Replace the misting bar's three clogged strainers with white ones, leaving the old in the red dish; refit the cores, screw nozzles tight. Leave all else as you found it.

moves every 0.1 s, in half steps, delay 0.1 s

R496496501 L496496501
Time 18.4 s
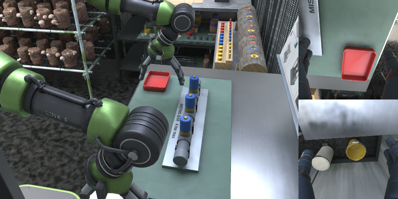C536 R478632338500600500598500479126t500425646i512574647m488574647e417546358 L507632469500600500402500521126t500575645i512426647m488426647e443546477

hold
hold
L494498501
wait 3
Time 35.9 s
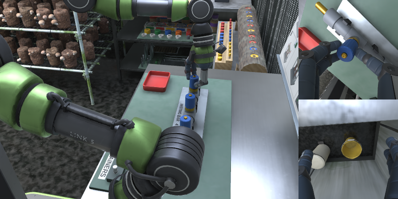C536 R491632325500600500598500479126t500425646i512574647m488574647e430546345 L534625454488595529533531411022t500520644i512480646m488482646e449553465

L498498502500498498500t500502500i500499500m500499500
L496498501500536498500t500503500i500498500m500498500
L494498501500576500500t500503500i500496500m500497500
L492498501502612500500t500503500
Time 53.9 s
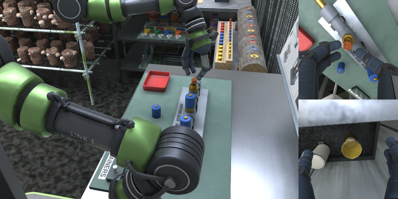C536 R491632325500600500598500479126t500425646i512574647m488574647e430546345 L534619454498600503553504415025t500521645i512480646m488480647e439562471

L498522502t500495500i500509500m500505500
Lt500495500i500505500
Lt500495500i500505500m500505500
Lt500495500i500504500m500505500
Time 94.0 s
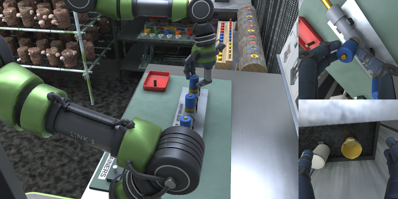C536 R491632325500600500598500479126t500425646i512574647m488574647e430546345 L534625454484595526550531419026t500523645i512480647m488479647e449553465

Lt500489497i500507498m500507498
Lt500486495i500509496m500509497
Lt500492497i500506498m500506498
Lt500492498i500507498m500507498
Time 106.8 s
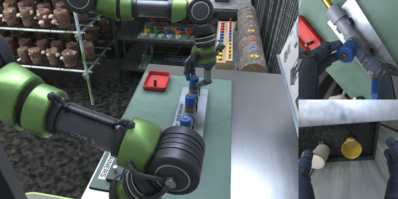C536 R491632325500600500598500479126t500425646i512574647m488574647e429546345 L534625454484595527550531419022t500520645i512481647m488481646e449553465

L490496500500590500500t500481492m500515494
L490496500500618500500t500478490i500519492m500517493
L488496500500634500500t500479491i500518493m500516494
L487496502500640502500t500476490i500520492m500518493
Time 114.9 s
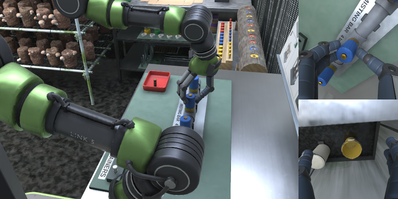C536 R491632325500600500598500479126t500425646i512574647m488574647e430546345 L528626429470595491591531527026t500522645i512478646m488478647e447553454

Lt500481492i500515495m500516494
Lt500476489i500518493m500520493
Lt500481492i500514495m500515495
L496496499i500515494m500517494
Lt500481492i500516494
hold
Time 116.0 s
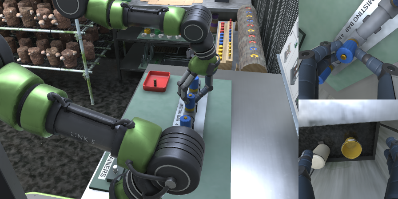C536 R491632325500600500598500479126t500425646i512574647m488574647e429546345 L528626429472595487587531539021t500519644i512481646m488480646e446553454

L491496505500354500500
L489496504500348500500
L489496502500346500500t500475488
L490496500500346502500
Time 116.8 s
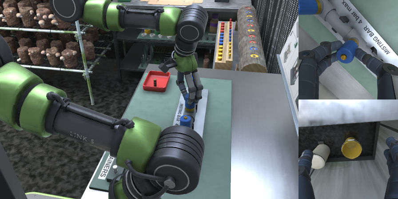C536 R491632325500600500598500479126t500425646i512574647m488574647e430546345 L527626429516595473452531582020t500519644i512482646m488481646e444556455

L497496493498348500500
L497496493498346500500
L499496494498346500500
L501496494498346500500
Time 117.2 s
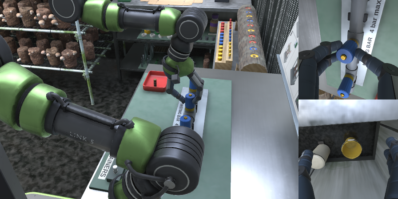C536 R491632325500600500598500479126t500425646i512574647m488574647e430546345 L526626428531595496406531515020t500519644i512482646m488481646e443556454

L503496496498346500500
L503496496498346500500
L504496499498346500500
L504496501498346498500
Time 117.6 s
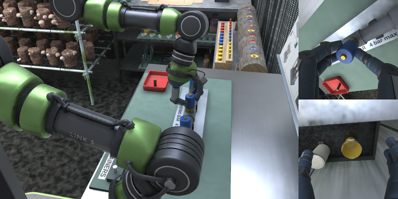C536 R491632325500600500598500479126t500425646i512574647m488574647e430546345 L527626427522595522430531436020t500519644i512482646m488481646e445555454

L506496501498346498500
L504496503500350498500
L503496505500368498500
L501496504500394498500t500481492i500516494m500517493
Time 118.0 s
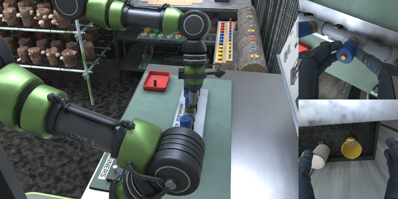C536 R491632325500600500598500479126t500425646i512574647m488574647e429546345 L528625427497595531506531405020t500519644i512482646m488481646e446553453

L499496504500436498500t500493498i500506498m500506498
L497496504500474498500t500501500i500499500m500499500
L496496501500518498500t500502500i500498500m500498500
L494496501500554498500t500502500i500497500m500497500
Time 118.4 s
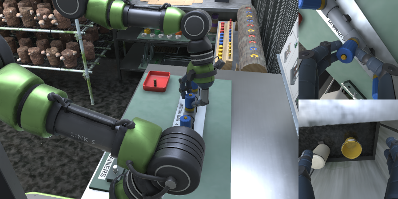C536 R491632325500600500598500479126t500425646i512574647m488574647e429547345 L528625428484595526548531418023t500520644i512481646m488480646e446553454

L492498501500594500500t500502500i500497500m500497500
L490498500500624500500m500497500
L489500502500642500500
L489498502500650500500m500499500
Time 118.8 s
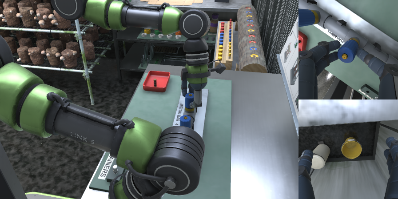C536 R491632325500600500598500479126t500425646i512574647m488574647e430546345 L528625428498595531508531405029t500524644i512477646m488477646e445554454

L489498504500652502500t500500499
L491498505500652502500
L493498507500652502500
L495498507500652502500i500498500m500499500
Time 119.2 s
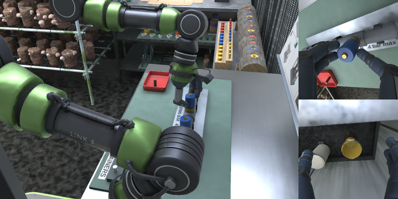C536 R491632325500600500598500479126t500425646i512574647m488574647e430546345 L527625428523595522432532434030t500524644i512477646m488476646e444555454

L497498508500652502500t500501501
L497498508500652502500
L499498508500652502500t500502501i500499500m500499500
L499498506500652500500t500502501i500499500
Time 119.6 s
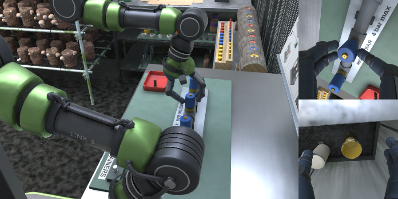C536 R491632325500600500598500479126t500425646i512574647m488574647e430546345 L527625429531595500405531502032t500524644i512475646m488475646e444556455

L501498506500652500500
L501498504500652500500
L501498504502652500500
L502498502502654500500
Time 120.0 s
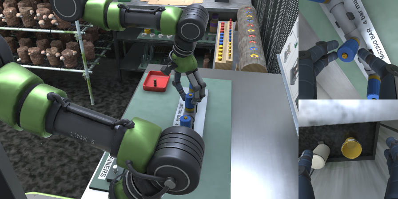C536 R491632325500600500598500479126t500425646i512574647m488574647e430546345 L527625429516595473450532581035t500526645i512475646m488475647e444555455

L504498501500654500500
L504498499500654500500
L502498498500652498500
L500498498500648498500t500497500i500504500m500504500
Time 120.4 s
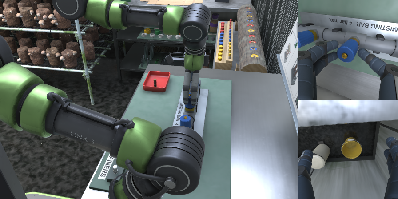C536 R491632325500600500598500479126t500425646i512574647m488574647e430546345 L528625429489595470533532589035t500526645i512474646m488474647e446554455

L500496498500628498500t500496500m500505500
L500496498500602498500i500504500
L500498500500564498500t500496500i500504500m500505500
Lt500499500i500504500m500505500
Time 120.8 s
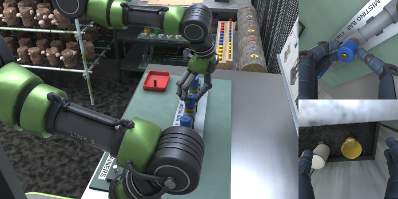C536 R491632325500600500598500479126t500425646i512574647m488574647e430546345 L528625429472595487586531540028t500523645i512478646m488478647e446553454

L498498502t500501500i500500501m500501500
Lt500490497i500508497m500508497
Lt500479492i500516494m500516494
Lt500472487i500522491m500522491
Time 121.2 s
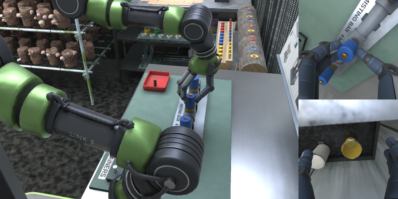C536 R491632325500600500598500479126t500425646i512574647m488574647e430546345 L528625428471595491591531528023t500521645i512480646m488481646e446553454

Lm500522491
L495496503500496500500t500477489
L495496505500474500500t500481493i500517494m500517494
L493496505500444500500t500484494i500515495m500515495
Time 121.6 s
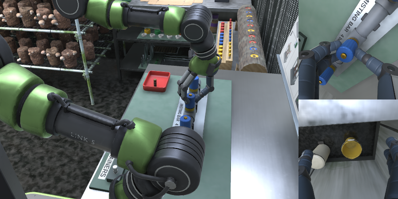C536 R491632325500600500598500479126t500425646i512574647m488574647e429546345 L528625428471595491591530529020t500519644i512480646m488482646e446553454

L493496507500404502500t500486495i500514496m500513496
L490496508500374502500t500487495i500513496
L489498506500356502500i500511496m500512496
L489498506500350500500t500487496m500511496
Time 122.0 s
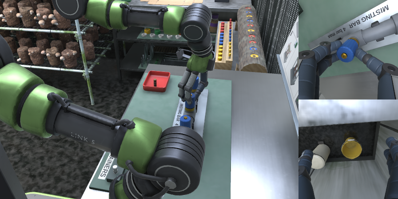C536 R491632325500600500598500479126t500425646i512574647m488574647e429546345 L528625429480595476561531573022t500520644i512481646m488482646e446554455

L487498504502348500500t500488496i500510497
L487498502502348500500
L488498500500348502500m500510496
L488498498500348502500i500509497
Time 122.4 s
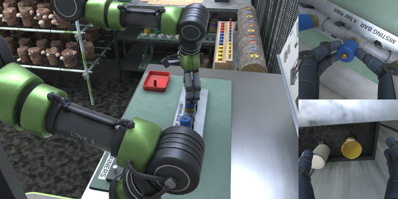C536 R491632325500600500598500479126t500425646i512574647m488574647e429546345 L527625429507595470482531593022t500520644i512481646m488482646e444555455

L490498496500348502500t500489497
L491498494500348500500
L493498493500348500500
L495498493500348500500
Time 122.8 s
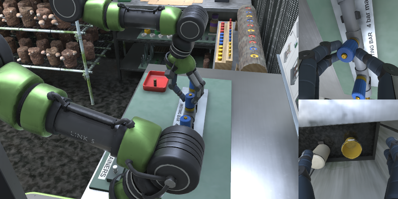C536 R491632325500600500598500479126t500425646i512574647m488574647e430546345 L527625429526595483421531553022t500520645i512481646m488482646e444556455

L497498493500348500500
L499498494498346500500
L501498494498346500500
L503498494498346500500
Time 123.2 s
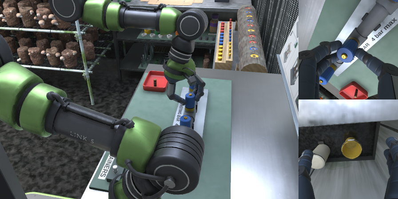C536 R491632325500600500598500479126t500425646i512574647m488574647e430546345 L527625428528595513413531462022t500520645i512481646m488482646e444555454

L505498495500348500500
L507498497500348500500
L506498499500348498500
L506498501500352498500
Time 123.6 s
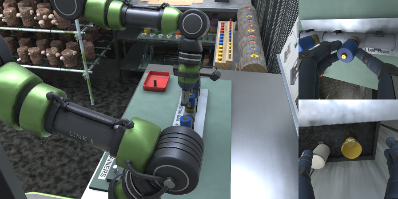C536 R491632325500600500598500479126t500425646i512574647m488574647e430546345 L527625427507595530476531408022t500520645i512481646m488481646e445554453

L506498503500370498500
L504498503500396498500t500492498i500507498m500507498
L502498502500436498500t500497499i500502499m500503499
L500498502500474498500t500501500i500499500m500499500
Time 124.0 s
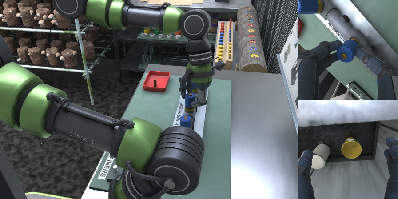C536 R491632325500600500598500479126t500425646i512574647m488574647e430546345 L528625427487595528539531413022t500520645i512480646m488481646e446553453

L498498502500518498500t500502500i500498500m500498500
L494498501500556500500t500504500i500497500m500498500
L491498503500596500500t500504500i500497500m500497500
L489498502500626500500
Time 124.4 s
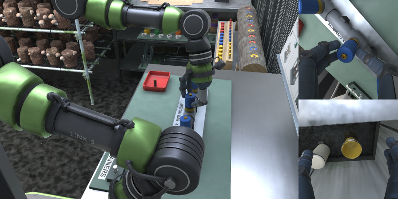C536 R491632325500600500598500479126t500425646i512574647m488574647e430546345 L528625427489595529534531411028t500523645i512477647m488478647e446553453

L487498502500644500500i500498500m500497500
L487498502500650500500i500498500
L489498502500652502500t500501501m500498500
L491498505500652502500
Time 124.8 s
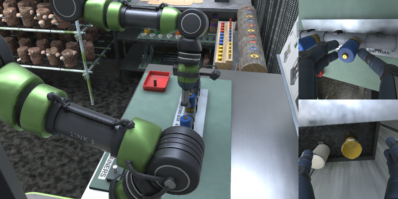C536 R491632325500600500598500479126t500425646i512574647m488574647e430546345 L527625428511595530467532411033t500525645i512475647m488475647e444555454

L495498507500652502500t500501501
L495498507500652502500t500501500
L497498508500652502500
L497498508500652500500
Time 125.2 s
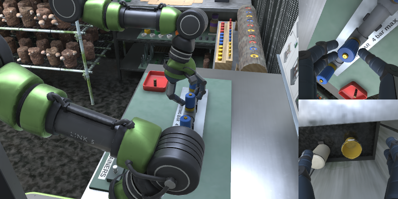C536 R491632325500600500598500479126t500425646i512574647m488574647e430546345 L527625428531595507407531481035t500527646i512474647m488474647e444556454

L497498508500652500500
L497500508500652500500
L499500506502652502500
L501498504502652502500
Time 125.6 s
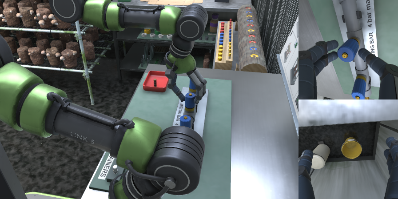C536 R491632325500600500598500479126t500425646i512574647m488574647e430546345 L527625429527595483421532552036t500527645i512474647m488474647e443556455

L504498503502652500500
L504496503500652500500
L504498501500654500500
L502498500500654500500
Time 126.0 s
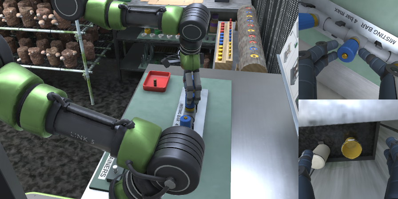C536 R491632325500600500598500479126t500425646i512574647m488574647e430546345 L528625429499595469501531595036t500527645i512474647m488474647e445555455

L502498498500652498500
L500498498500648498500t500496500i500505500m500505500
L503498496500628498500t500495500
L500498498500604498500t500495500i500505500m500505500
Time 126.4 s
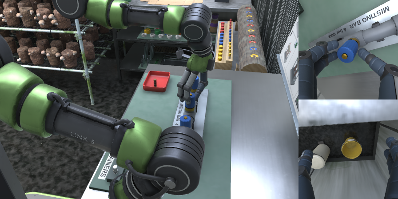C536 R491632325500600500598500479126t500425646i512574647m488574647e430546345 L528625429475595481574532559032t500525645i512476647m488476647e446553454

L500498500500564498500t500495500i500505500m500506500
Lt500495500i500505500
Lt500498499i500503499m500502499
Lt500493497i500506497m500505497
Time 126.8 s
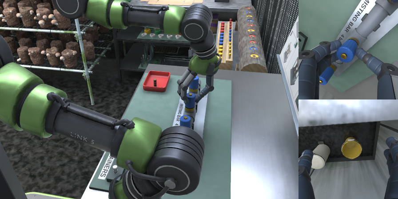C536 R491632325500600500598500479126t500425646i512574647m488574647e430546345 L528625428471595491591531528024t500521646i512480647m488480647e446553454

Lt500489495i500509496m500509496
Lt500488496i500509497m500509497
L498496502500486500500i500510497m500510497
L495496503500460500500
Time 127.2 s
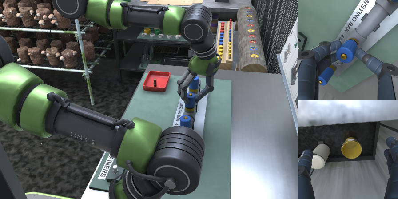C536 R491632325500600500598500479126t500425646i512574647m488574647e430546345 L528625428471595491591531528022t500520645i512480646m488481646e446553454

L493496505500424500500
L493496507498388500500
L491496507500364500500
L491496507500352500500
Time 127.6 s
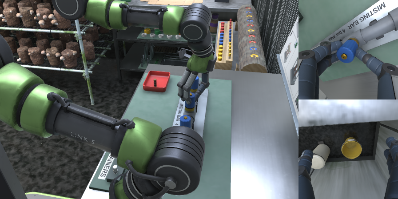C536 R491632325500600500598500479126t500425646i512574647m488574647e429546345 L528625429478595478569531566022t500520645i512481646m488481646e446554454

L489496504500348500500
L489496502500348500500
L490496500500348502500
L490496498500348502500
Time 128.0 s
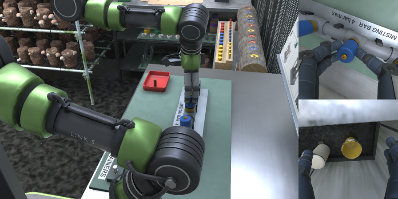C536 R491632325500600500598500479126t500425646i512574647m488574647e429546345 L527625429503595469492531595022t500520645i512481646m488481646e444555455

L490496496500348502500
L492496497500348500500
L493496495500348500500
L495496495500348500500
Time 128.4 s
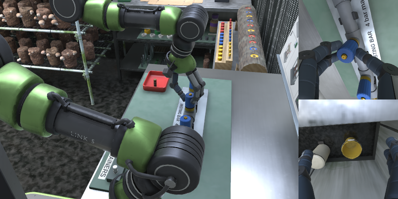C536 R491632325500600500598500479126t500425646i512574647m488574647e430546345 L527625429524595480427531561022t500520645i512481646m488481646e444556455

L497496493500348500500
L499496494498348500500
L499496494498346500500
L501496494498346500500
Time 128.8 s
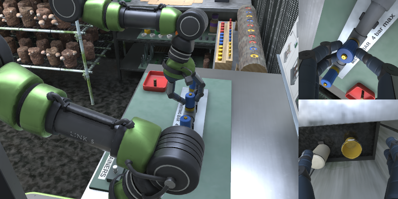C536 R491632325500600500598500479126t500425646i512574647m488574647e430546345 L527625428530595510409531472022t500520645i512481646m488481646e444555454

L503496496500346500500
L505496497500348500500
L504496499500348498500
L504496501500348498500
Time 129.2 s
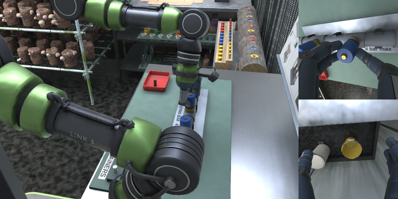C536 R491632325500600500598500479126t500425646i512574647m488574647e430546345 L527625427510595529466531411022t500520645i512481646m488481646e445554454

L504496503498360498500
L504496503498382498500
L502496502500416498500t500494498i500504499m500505499
Lt500501500i500501500m500501500
